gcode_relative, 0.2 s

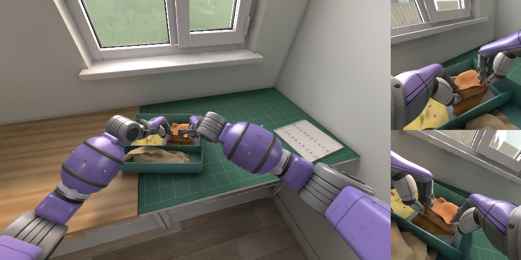R 590 36 58, 12 23 -97, 98 10 15, 0, tips 15 40 125, 22 51 126, 3 52 127, -13 47 122. L 586 124 57, 11 -38 -92, -99 5 -14, 0, tips 15 -39 125, 22 -52 126, 2 -47 125, -12 -47 122. Base. Head 2 45. Camera 169 3 513, 71 3 -71, 4 -100 0

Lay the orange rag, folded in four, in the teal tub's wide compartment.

T1 G91 G1 X-2.1 Y0.0 Z-2.1 A-0.2 B0.0 C0.0 S0.0
T2 G91 G1 X-1.1 Y-0.3 Z-1.7 A0.0 B0.0 C0.0 S0.4
